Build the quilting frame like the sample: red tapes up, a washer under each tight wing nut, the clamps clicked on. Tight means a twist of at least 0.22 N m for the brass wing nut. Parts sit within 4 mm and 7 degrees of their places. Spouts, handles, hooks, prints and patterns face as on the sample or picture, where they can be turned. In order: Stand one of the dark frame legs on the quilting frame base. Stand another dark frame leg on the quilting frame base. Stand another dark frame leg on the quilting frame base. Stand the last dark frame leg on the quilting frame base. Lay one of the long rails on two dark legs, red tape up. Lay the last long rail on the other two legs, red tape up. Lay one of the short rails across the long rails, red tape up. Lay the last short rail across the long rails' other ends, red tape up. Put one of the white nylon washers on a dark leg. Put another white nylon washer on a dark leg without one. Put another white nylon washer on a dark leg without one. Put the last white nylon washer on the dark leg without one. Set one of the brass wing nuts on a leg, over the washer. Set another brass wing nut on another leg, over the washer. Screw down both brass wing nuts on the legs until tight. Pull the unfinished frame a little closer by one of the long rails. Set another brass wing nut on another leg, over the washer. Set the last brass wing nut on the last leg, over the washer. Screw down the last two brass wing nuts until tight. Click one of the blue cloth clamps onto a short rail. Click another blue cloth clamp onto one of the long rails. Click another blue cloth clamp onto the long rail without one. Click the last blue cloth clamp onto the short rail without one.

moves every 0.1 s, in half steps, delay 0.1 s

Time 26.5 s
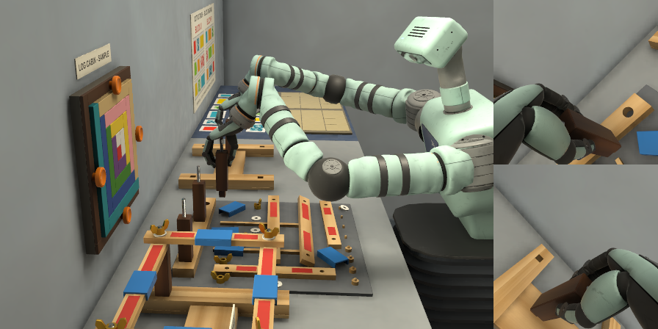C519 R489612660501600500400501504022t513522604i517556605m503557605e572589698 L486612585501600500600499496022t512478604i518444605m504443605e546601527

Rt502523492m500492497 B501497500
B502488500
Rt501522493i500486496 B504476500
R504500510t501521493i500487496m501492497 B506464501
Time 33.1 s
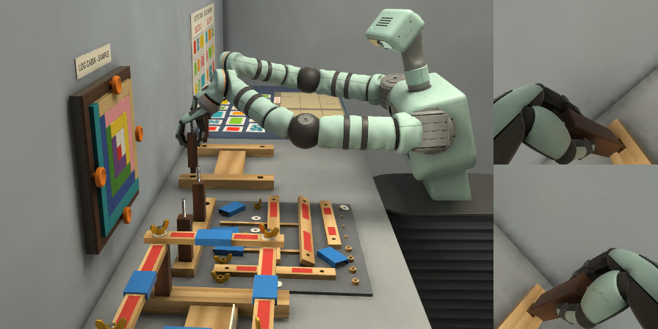C519 R465618721501600501400501502022t513522604i517556605m503557605e556591744 L462618647500600499600500503022t513479604i518444605m503443605e541596602

R503492497
R503494497
hold
hold
R503510500 L504510499500508500500
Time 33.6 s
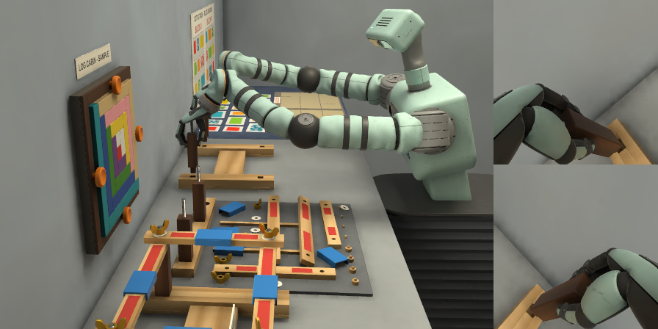C519 R465617721501600501400501502022t513522604i517556605m503557605e556590744 L462618647500600499600500503022t513479604i518444605m503443605e541596602

R502524499500498500500 L503522500500514500500
R502530499 L502526499
R503528500 L503522497
R504514499m500492498 L505514496
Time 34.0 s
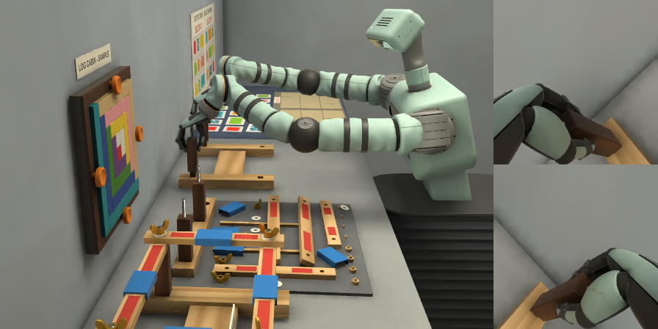C519 R464623721501600501400501501022t513522604i517556605m503557605e556594745 L461623647500600499600500496022t513479604i518444605m503443605e541599600

L503508497t502477493m501507498
Rt502526491i500484495 L500508500500500497500t502476492i499516495
L500506500
Rt502525491i500485495
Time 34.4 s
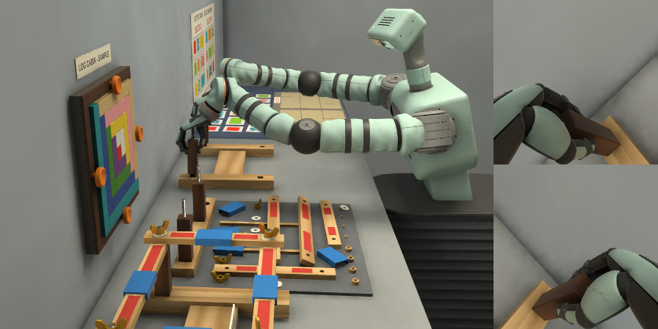C519 R465624721501600501400501501022t512522604i517556605m503557605e556594744 L462624647500600499600499496022t512479604i518444605m504443605e541599601

R503508500 L503506497
R502522499t502523491i499486495 L502520499
R499536498 L500536500
R497538500 L500536500
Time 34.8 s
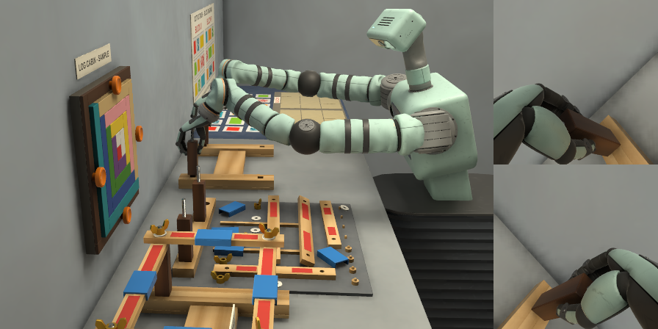C519 R465626721501600501400501501022t512522604i518556605m503557605e556596744 L462626647500600499600500496022t512479604i517444605m504443605e541601601

R498530501t503525491i500485495m500491497 L500530500
R500532500t504530489i500482494m501489496 L497532500t503477492i500515495
R497534500t505532487i500480493 L496534501
R494534500500500497500
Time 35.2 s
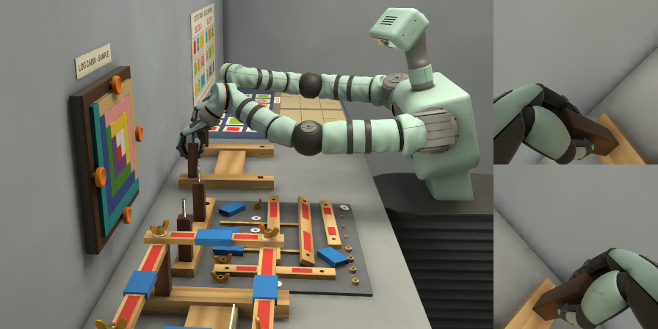C519 R465628721500600500400500501022t512522604i518556605m503557605e556596743 L462627647500600499600500496022t512479604i517444605m504443605e541601602

R494532500t504531488 Lt503475491i499516494m500508497
R497520500t504529488i498482493 L496520501i499517494
R499508498t504528489i498483494m500490496 L497508500t503474490
R499500498t504527489 L499500498t504471489i500518494m500509497
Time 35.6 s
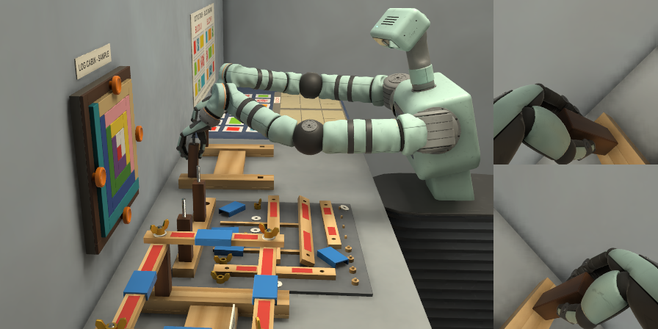C519 R465628721501600500400501501022t512522604i518556605m504557605e556596743 L462628647501600499600499496022t512479604i517445605m504444604e541601602

R503496500 L502494499498500501500t504470488i500519493
R504494499t504527490i499484495m500491497 L502492499i500518493
Lt504472489i500517494m500507497
Rt503526491 L506494498t503474491i500515495m500506498
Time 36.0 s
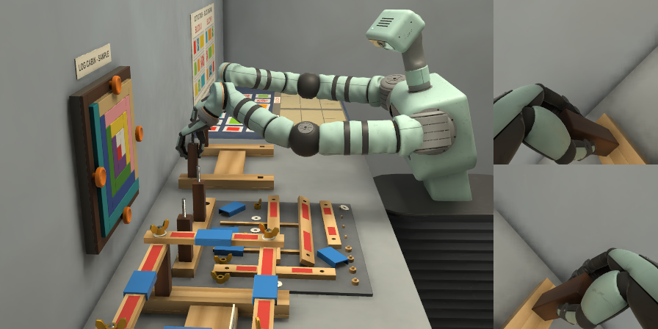C519 R464627721502600500400502501022t512522604i518556605m504557605e556596744 L461627647502600498600498496022t512480604i517445605m504445605e541601601

Ri499485495 Lt503476492i499513496
Rt503524492 Lt502478493i499512496m500505498
R504496499t502518495i500489497m500494498 Lt502483495i499509497m500504498
Rt501506498i500496499m500498499 Lt501494499i500503499m500501499
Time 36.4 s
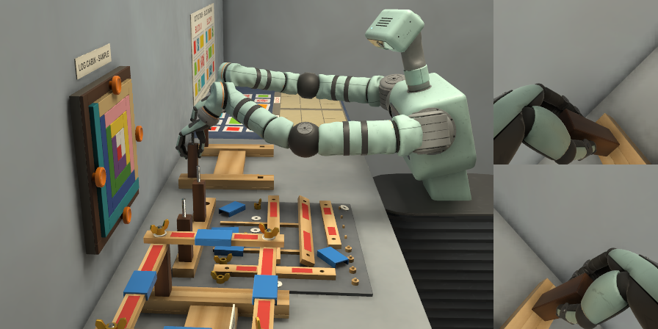C519 R464627721502600500400502501023t512521604i517556605m503557605e557596745 L461627647501600498600499496023t512480604i518445605m504444605e541601600

Rt500499500i500501500m500501500 Lt500501500i501500500m500499500
Rt500499500i500501500m500501500 Lt500501500i501499500m500499500
Rt500499500i500502500m500502500 Lt500502500i501498500m500498500
Rt500499500i500502500m500503500 Lt500502500i500498500m500498500
Rt500494500i500506500m500506500 L504500499t500505500i500494500m500495500
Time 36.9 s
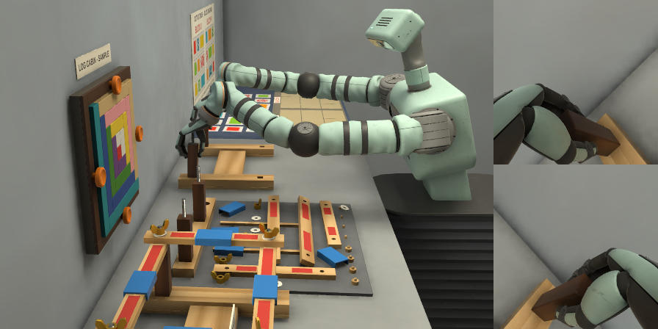C519 R464627721501600500400501501027t512519604i517558605m503559605e557596745 L461627647501600498600499496027t512482605i519442605m504442605e541601600

Rt501493500i500507500m500506500 Lt500505500i499493500m500494500
Rt501495500i500505500
Rt501498500 Lt500501500m500497500
R504494499 L504496499
